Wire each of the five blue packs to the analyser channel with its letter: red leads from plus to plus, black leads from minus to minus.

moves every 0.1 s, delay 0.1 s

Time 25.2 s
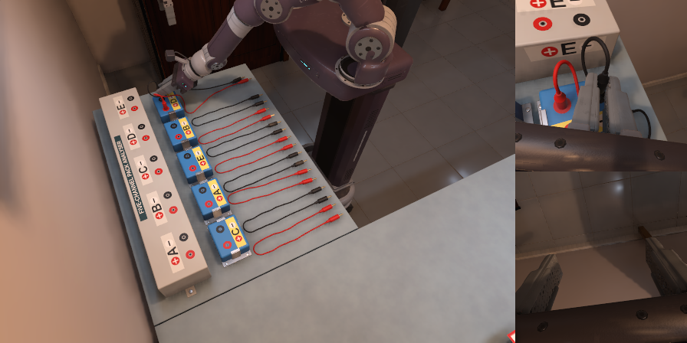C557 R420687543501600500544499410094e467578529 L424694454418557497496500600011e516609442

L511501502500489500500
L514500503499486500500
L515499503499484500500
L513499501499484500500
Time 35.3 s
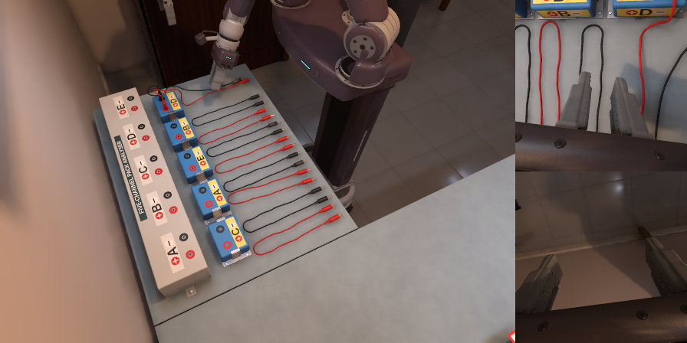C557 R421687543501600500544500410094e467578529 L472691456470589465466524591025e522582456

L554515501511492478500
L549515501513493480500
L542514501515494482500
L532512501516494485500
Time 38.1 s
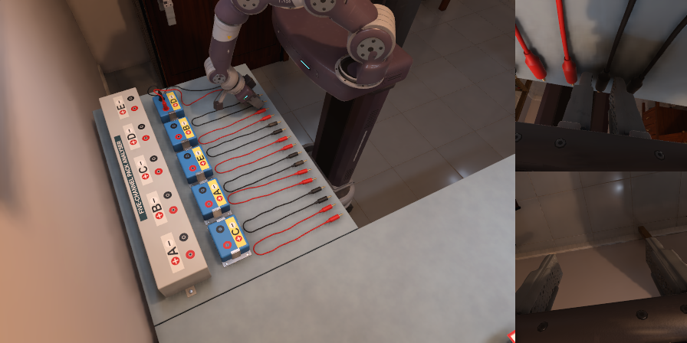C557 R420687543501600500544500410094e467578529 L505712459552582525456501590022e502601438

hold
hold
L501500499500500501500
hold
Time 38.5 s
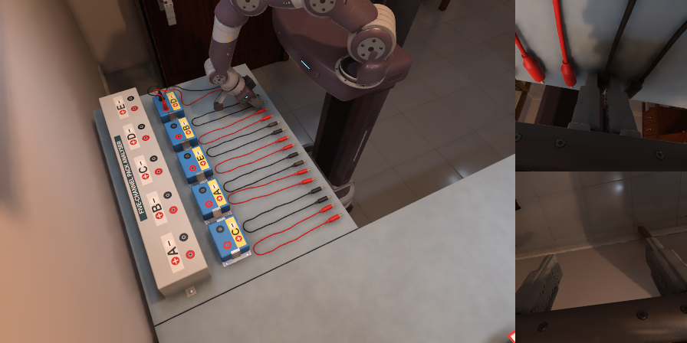C557 R421687543501600500544499410094e467578529 L505712459552581525456501590011e502602438

L501495499
L501488499
L501479500498500504500
L500471500497500508500
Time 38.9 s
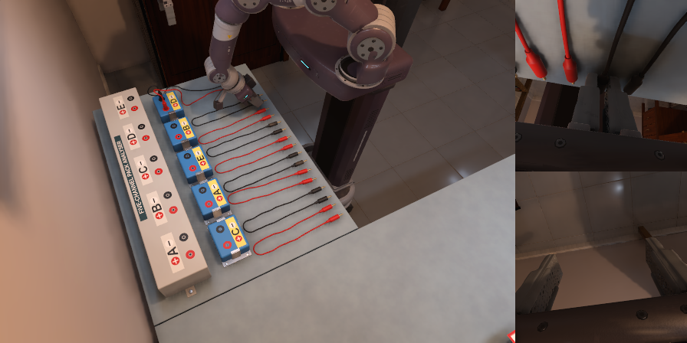C557 R420687543501600500544499410094e467578529 L505710459552582525456500590011e503599438

L498462498495501511500
L495456496493501513500
L490454494492500515500
L485454491491500518500
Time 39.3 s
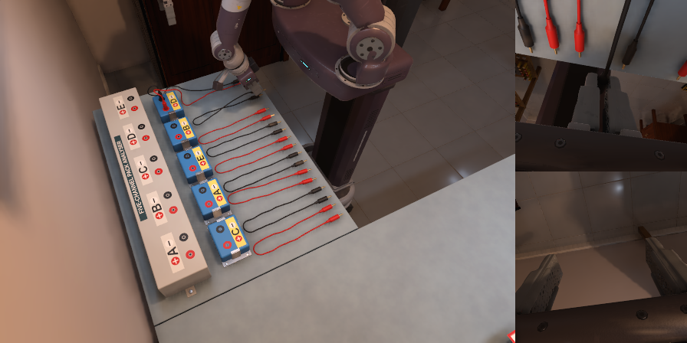C557 R421687543501600500544499410094e467578529 L504694458537591518456500590011e513580439

L479456488490500520500
L472459485489500522500
L464464481487501524500
L458471478486501527500
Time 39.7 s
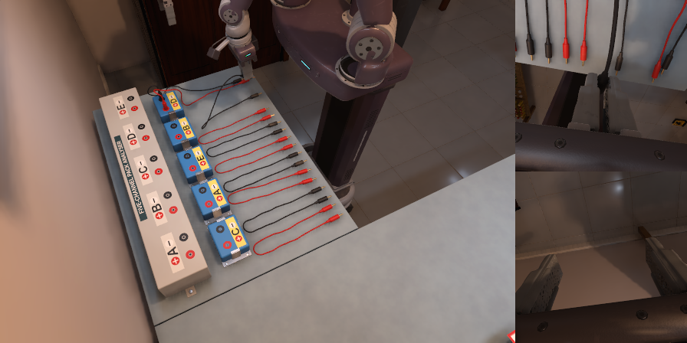C557 R421687543501600500544499410094e466578529 L495675453508600505456499590011e529562438

L453482476485500529500
L453492477485500529500
L457502480487500528500
L463510482488500526500
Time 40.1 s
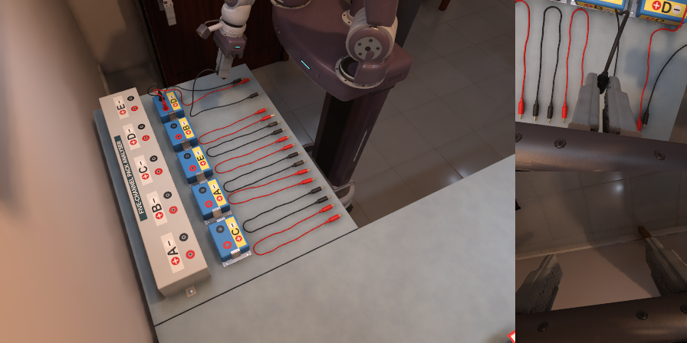C557 R420687543501600500544499410094e466579529 L475667443469593483456501590011e535560438

Re499501500 L471515485490501524500e508545501
L477518489491501521500
L483519492492501518500
Re499501500 L488519494493501516500e494535506
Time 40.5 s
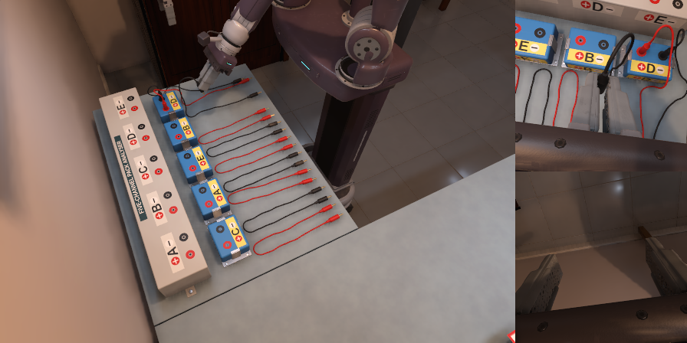C557 R421687543501600500544499410094e466578529 L462674436440574470456501590011e537577438

Re498501500 L492517496495500513500e490527507
L495514498496500509500e489519507
L499508499498501505500
L501502499
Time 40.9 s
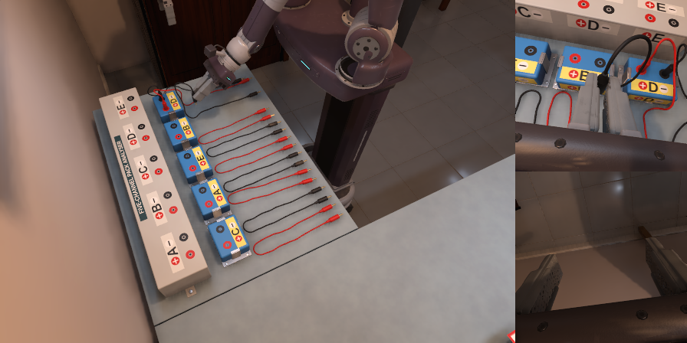C557 R420687543501600500544500410094e466578529 L457681434428559464456501590011e533589441

L502499499500500501500
hold
hold
L485488492
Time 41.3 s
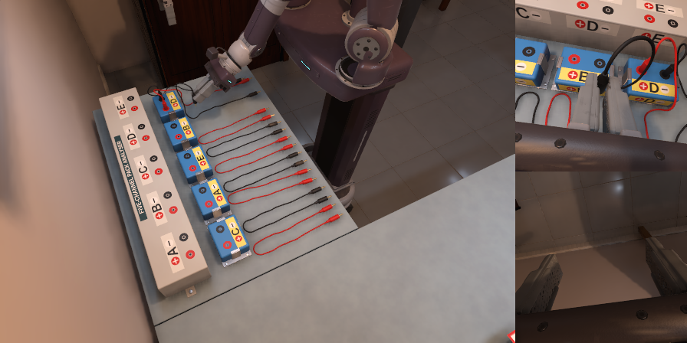C557 R421687543501600500544500410094e466578529 L457682434427558464456500590011e533590441

L469479484
L463492481
L464512482
L476527488
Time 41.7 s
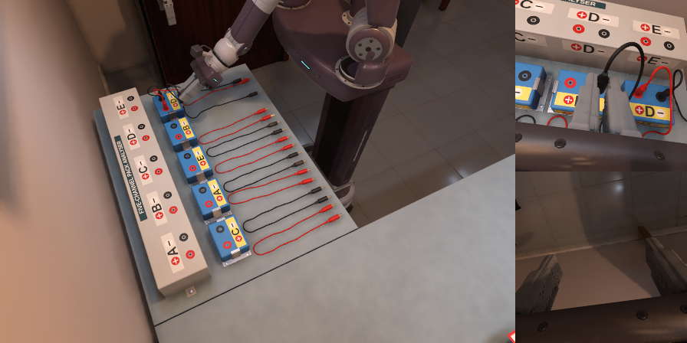C557 R421687543501600500544500410094e466578529 L446678429427558464456500590011e528589438

L490533494
L499528498
L502521500
L503512500
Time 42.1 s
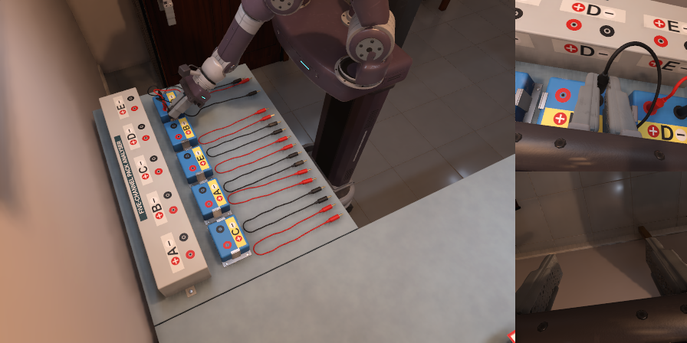C557 R420687543501600500544500410094e466578529 L438691425427558464456500590011e521601437

hold
hold
hold
L501503500
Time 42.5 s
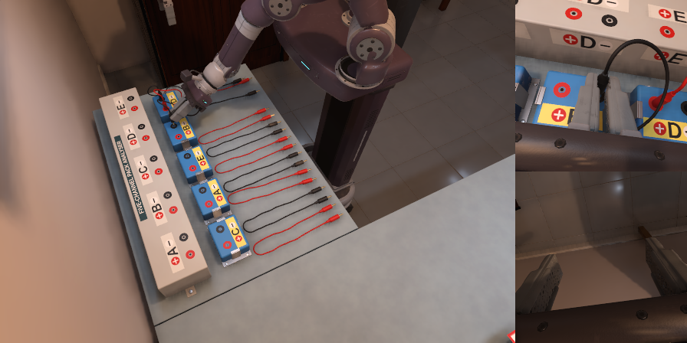C557 R420687543501600500544499410094e466578529 L439694425427558464456500590011e520604437

L501508500
L501509500
L501508500
L502511500
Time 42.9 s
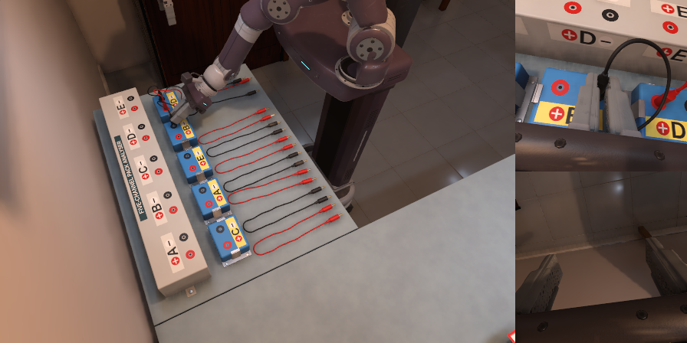C557 R420687543501600500544499410094e466578529 L438697425426557464456500590011e520606437

L502512500
L502514499
L502516499
L503516500
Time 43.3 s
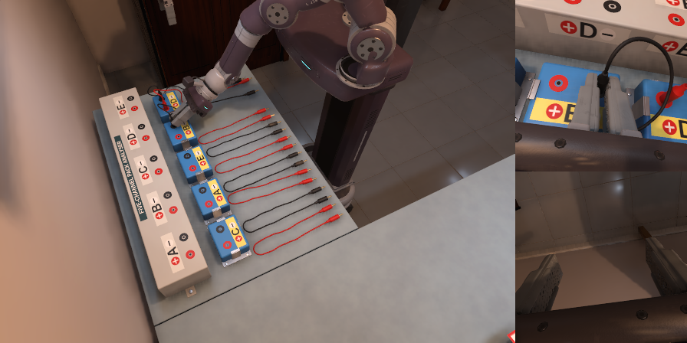C557 R421686543501600500544500410094e466578529 L438700425425556463456500590011e519610438

hold
hold
hold
L503508499
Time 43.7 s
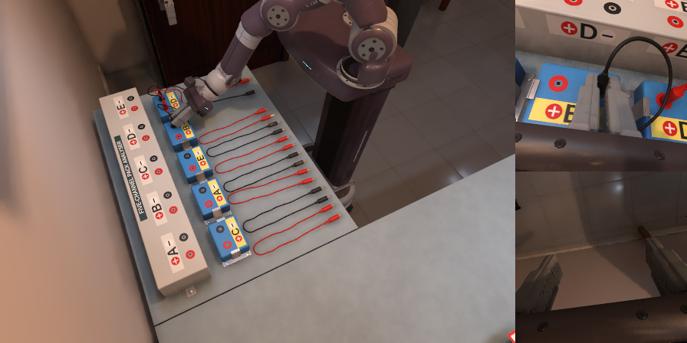C557 R421686543501600500544500410094e466579529 L438700425424553462455500589011e519611438

L502502499
L502501499
L502500500501500498514
hold
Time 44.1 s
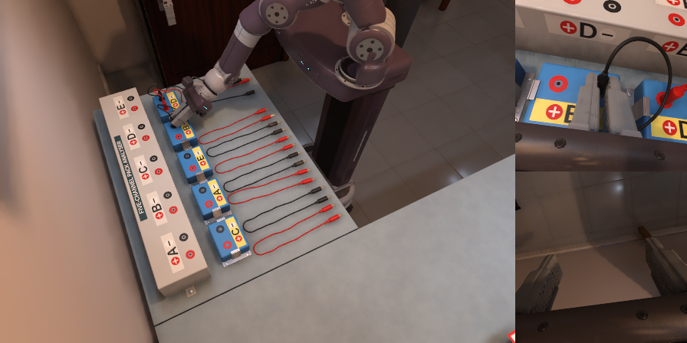C557 R420687543501600500544499410094e466579529 L438700425426557464456500590011e519609438

hold
hold
L503498500
L508493502
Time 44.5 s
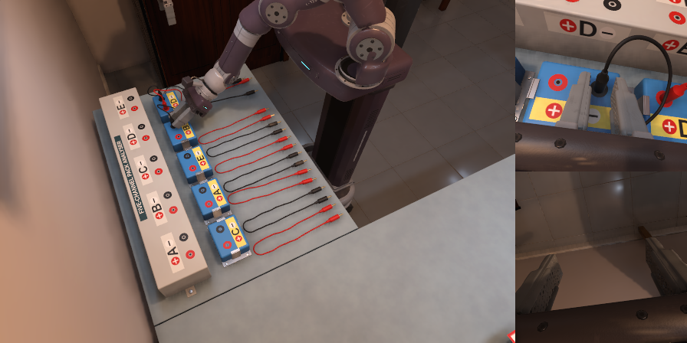C557 R420687543501600500544499410094e466578529 L438700426427557464456500590025e519609438

L514487505
L520481509
L524478510501500499500
L522482508506502496500
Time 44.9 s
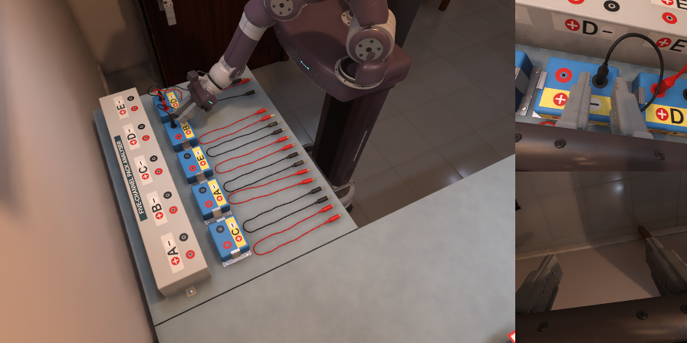C557 R420687543501600500544499410094e466578529 L444695428426557464456500590025e523603439

L520488507511505491500
Re499501501 L528494506514506487500e514469487
Re499501501 L538497506515505485500e517470487
L548501508515504483500
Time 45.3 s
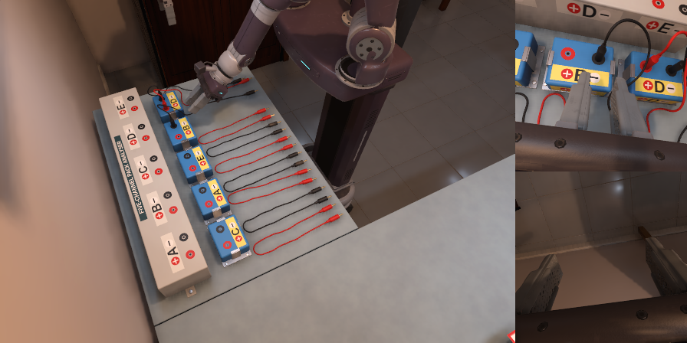C557 R421687543501600500544499410094e466578529 L454689432432570478461492592025e530591435

L554505509514504481500
L556508508512503480500
L556510508511501480500
L555512508510500479500
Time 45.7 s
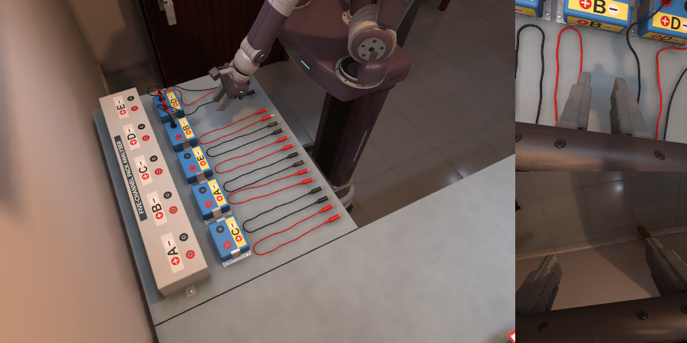C557 R421687543501600500544499410094e466578529 L476691436452588497463483591025e539581431

L555514508509500477500
L552516507507500476500
L546516505505499476500
L536515504503498477500
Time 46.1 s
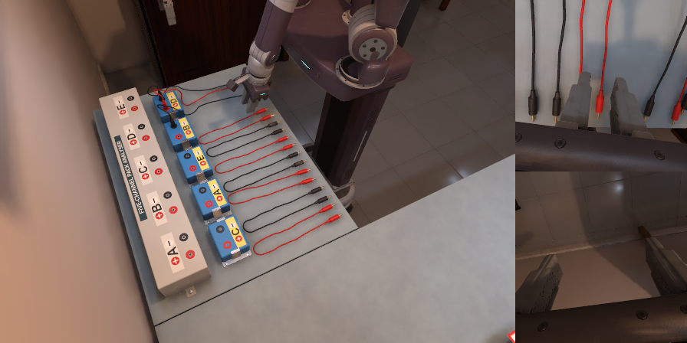C557 R421687543501600500544500410094e466578529 L499697439483598509458484589025e533576430

L526513503502498479500
L517511502501499481500
L511510501500499483500
L506506500500499490500
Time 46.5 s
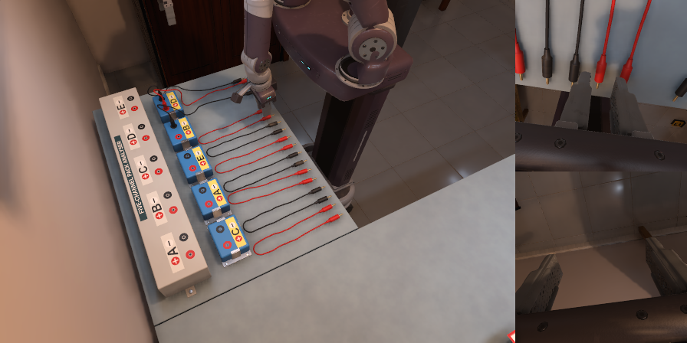C557 R420687543501600500544500410094e466578529 L510703441514598513452496588025e513578432

hold
hold
L501502500504496495497
L501506501507493489500
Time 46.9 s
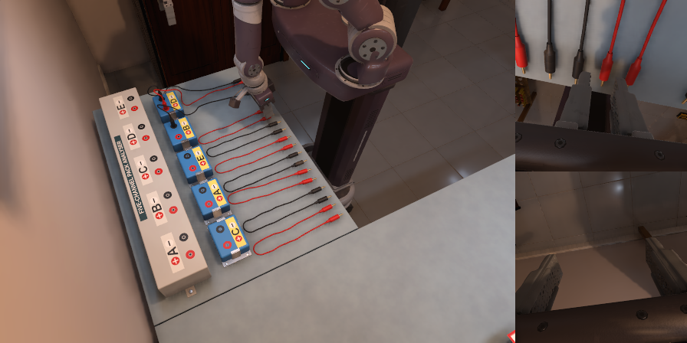C557 R421687543501600500544500410094e466578529 L512705441523597513451500587025e509581432

L500508501508492488500
L501508501509492488500
L502507501509491488500
L502507501508492489500
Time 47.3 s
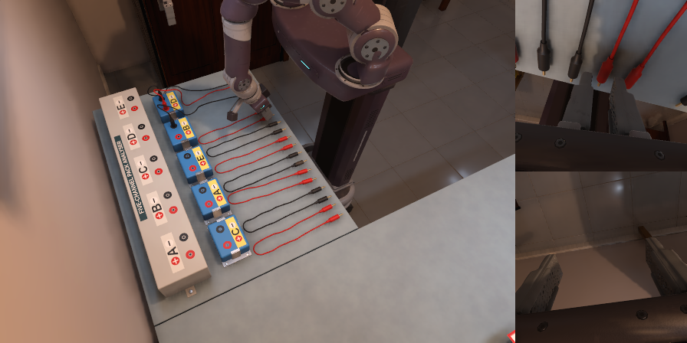C557 R420687543501600500544499410094e466578529 L512708442537589527441500581022e503589425

L501508500505495493500
L501508500
L501505500
L501502500500500501478
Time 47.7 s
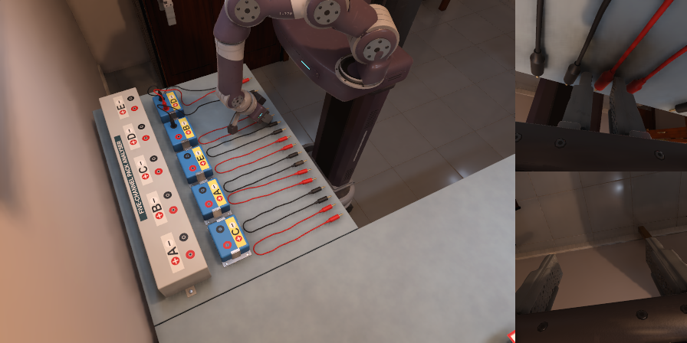C557 R420687543501600500544500410094e466578529 L512712442544581537435500576022e499597420

hold
hold
hold
L501499499
L501494499
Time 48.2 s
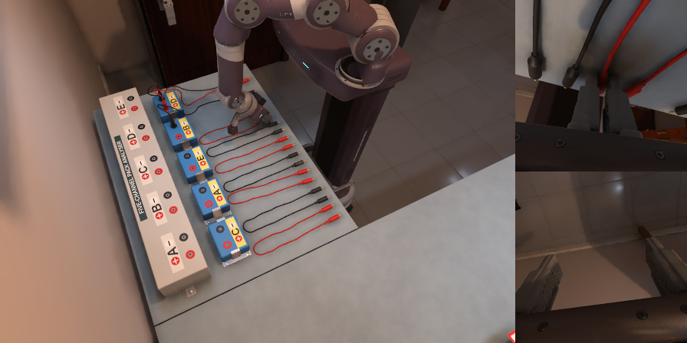C557 R421687543501600500544499410094e466578529 L512712442544582538435500576011e499597420

L501487500
L501479501503501503500
L500471502507503508500
L497463505510503511500
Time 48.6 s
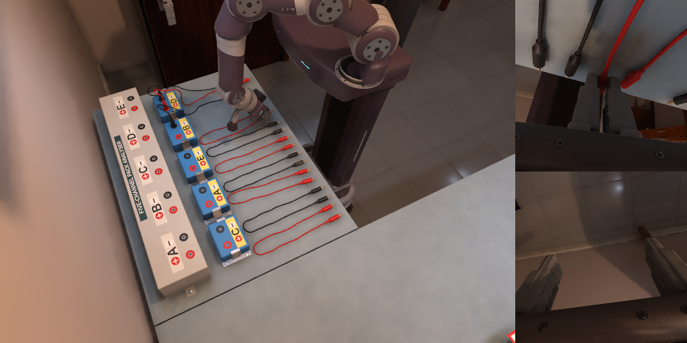C557 R420687543501600500544499410094e466578529 L511707442542582538435497576011e501592420

L492457509511504514500
L486455511512505518500
L480455510512505521500
L473456503511506524500
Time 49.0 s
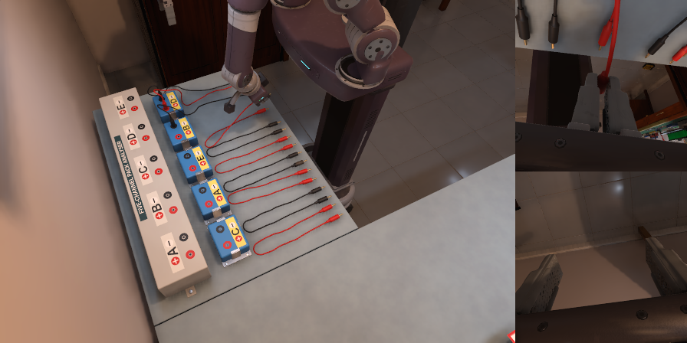C557 R421687543501600500544499410094e466578529 L507689446526583549444472578011e512575418

L468460494509506527500
L463466486506506530500
Re499501500 L459473480503506533500e524490489
L458481475499506534500
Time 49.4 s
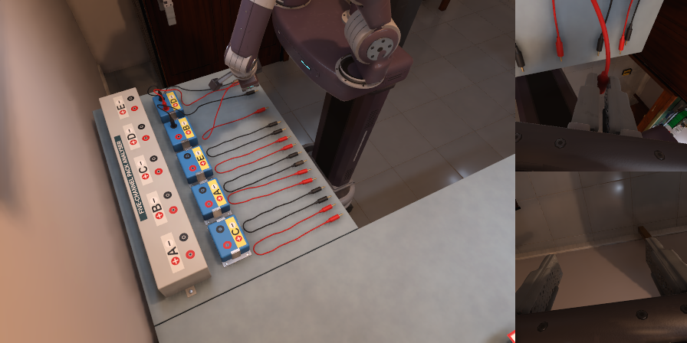C557 R421687543501600500544499410094e466578529 L493672444497582558469444577011e525563415

L459488471495505533500
L461497467491504532500
L465504465488503532500
L472510464486503530500
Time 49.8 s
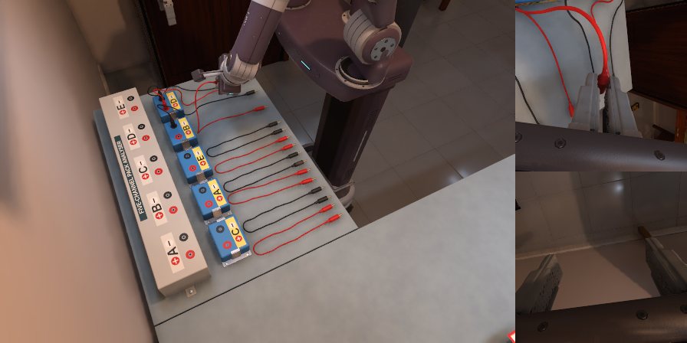C557 R421687543501600500544499410094e466578529 L475666431463575554505443582011e530564410

L480515465484501526500
L488517468484500522500
L495517472485500518500
L498518479486499514500
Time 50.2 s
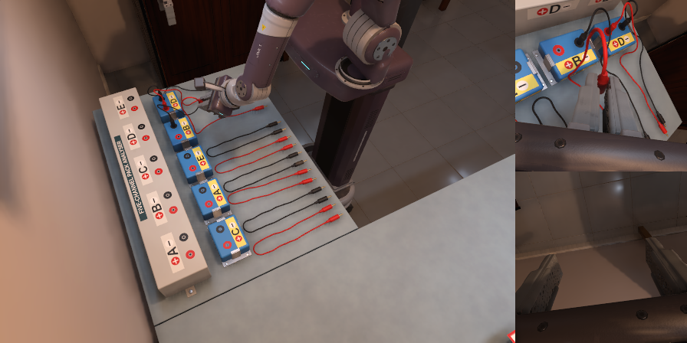C557 R420687543501600500544499410094e466578529 L465672416436566540526470592011e532573406

L499518485486498512500
L499517491488499510500
L499514495490499507500
L501509498494499504500
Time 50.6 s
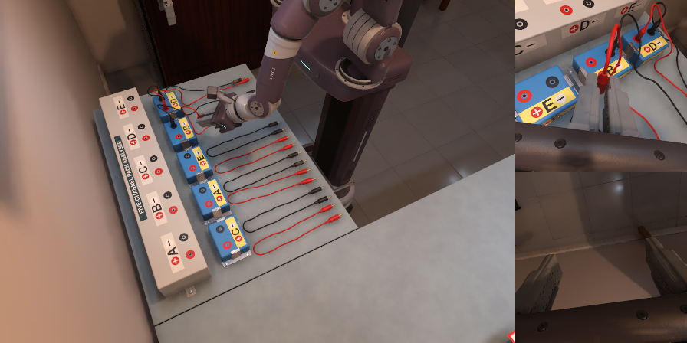C557 R421687543501600500544499410094e466578529 L464680409424559526528494596011e533582405

hold
hold
hold
hold
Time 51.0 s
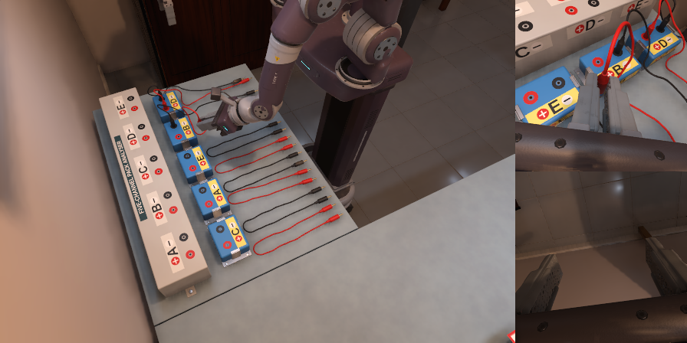C557 R420687543501600500544499410094e466578529 L464682408421558522527500596011e533585406

hold
L484488504
L467479508
L460492510
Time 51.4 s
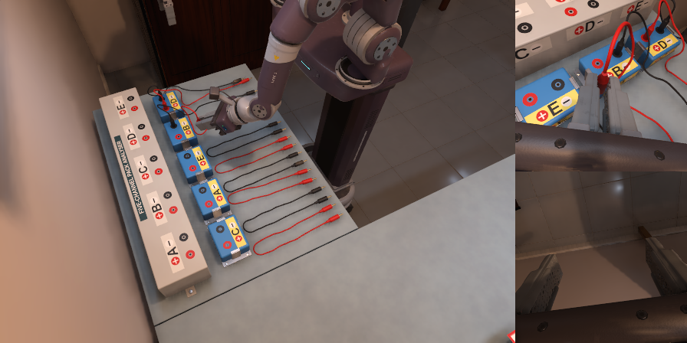C557 R421687543501600500544500410094e466578529 L461680409421558522527500596011e532584407

L460510509
L473525506
L488533503
L498529501
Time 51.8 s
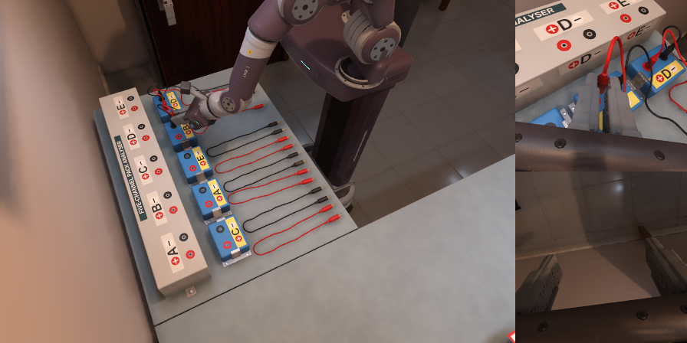C557 R420687543501600500544500410094e466578529 L444683413422558523528500596011e523590409

L502521500
L503511499
L502503499
hold
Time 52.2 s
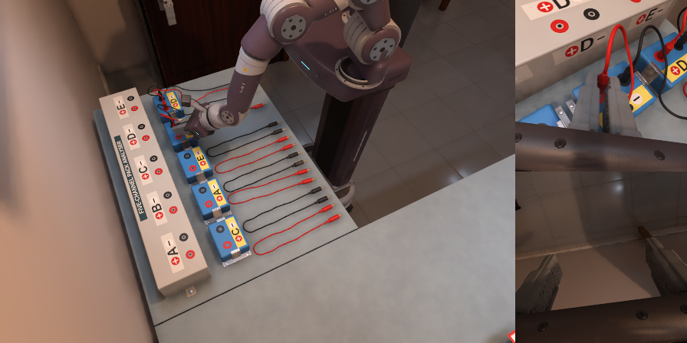C557 R421687543501600500544500410094e466578529 L443693413421558523528500596011e520599409

hold
L501501501
L501503501
L502505500
L502506500
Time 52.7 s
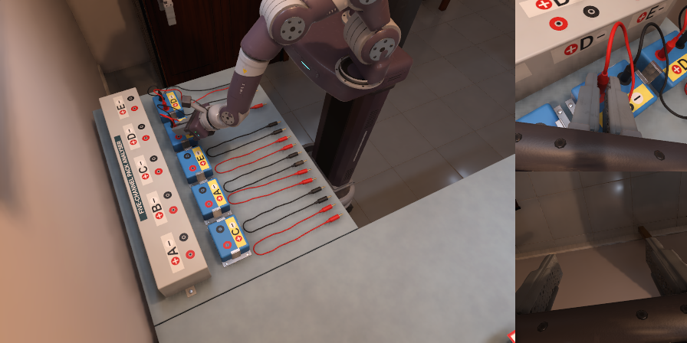C557 R421687543501600500544499410094e466578529 L443694414422558522527500596011e519599409

L501506500
L502508500
L502510500
L502514500
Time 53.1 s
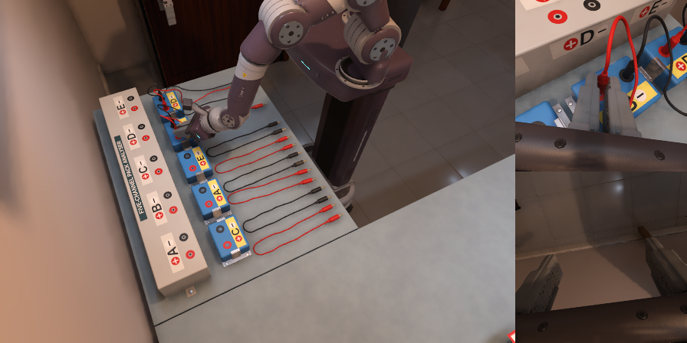C557 R421687543501600500544500410094e466578529 L443697413421557522527500596011e519602409

L502515500
L502518500
L502515500
hold
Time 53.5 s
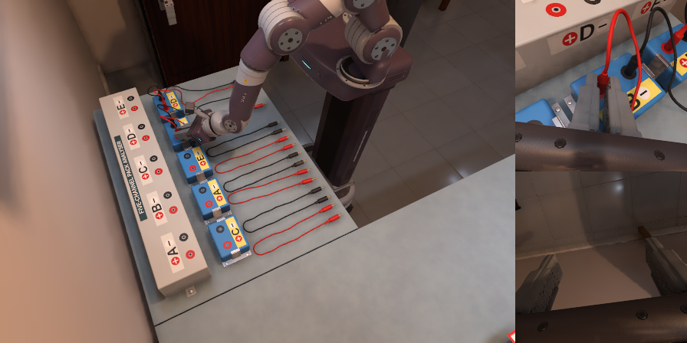C557 R421686543501600500544499410094e466578529 L443699414419555523528501596011e518606408

hold
R500499496500492500460 L502508499
R502499494500483500460 L502502499
R506498490500479500460 L502500499
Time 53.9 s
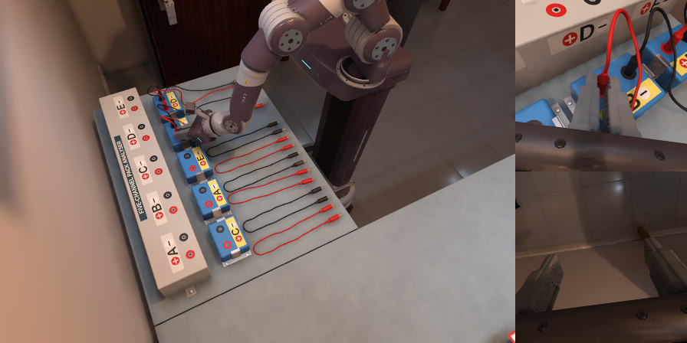C557 R421687543501600500549499413077e466578529 L443699414419555523528500596011e518606408

R511498486500476500471 L502500499499500498514
R519498478499472500500
R526499471499469500500 L502499500
R531500465500468500500
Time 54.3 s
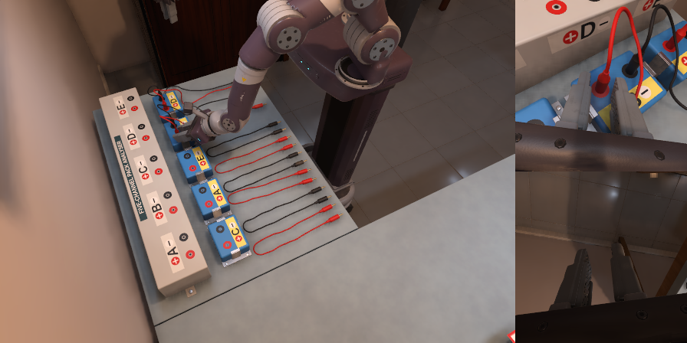C557 R425687536501600499577499437025e468575526 L443700413421558522528500596025e518604408

R534501460500469499500
R536502458499470499500
R536503458499472499500 L502498499
R536503459499475499500 L508493498
